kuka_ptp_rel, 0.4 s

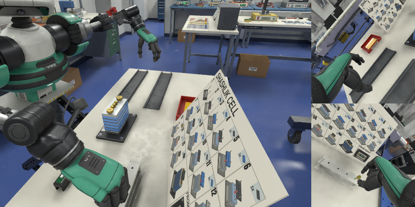R joints 126 63 -124 91 90 -46 21, 608 -338 113, 0 0 -100, 99 14 0, 11, tips 15 29 125, 15 65 126, 6 43 74, -10 40 66, -21 39 60. L joints 107 98 -81 131 87 -70 23, 414 322 182, 0 0 -100, -98 21 0, 77, tips 15 -1 124, 24 -93 125, 7 -93 126, -10 -40 66, -22 -39 59. Torso joints 231. Base. Camera 777 -516 496, -30 78 -54, 93 36 0

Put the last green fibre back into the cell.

R: PTP_REL {A1 -2.94, A2 0.73, A3 2.73, A4 0.41, A5 -2.05, A6 -0.10, A7 0.72}
R: GRIP(0.0)
R: SET_thumb({thumb_x 0.1, thumb_y 3.8, thumb_z -0.5})
R: SET_index({index_x 1.3, index_y -6.1, index_z -0.4})
L: PTP_REL {A1 0.10, A2 0.05, A3 0.11, A4 0.01, A5 0.12, A6 -0.10, A7 -0.04}
L: GRIP(77.0)
